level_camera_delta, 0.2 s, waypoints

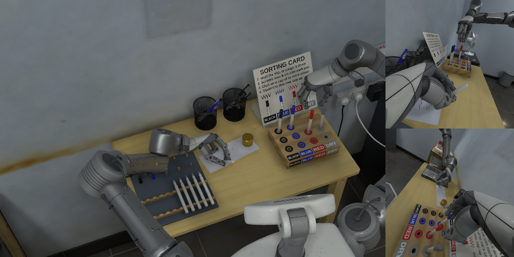R 359 1407 1250, -2 100 -2, -100 -2 -1, 33, tips 15 26 134, 26 75 136, 7 76 136, -11 44 71. L 55 1534 1114, 62 70 -35, -59 12 -80, 4, tips 17 -41 134, 26 -61 135, 9 -61 136, -10 -40 65. Base. Camera 1602, -3 77 63, 100 3 0

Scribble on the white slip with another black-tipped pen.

R500500500500500500499t500500500i500500500r500500500 L503482492500500500496t501472487i496515493m497515492r500499499 B500500500
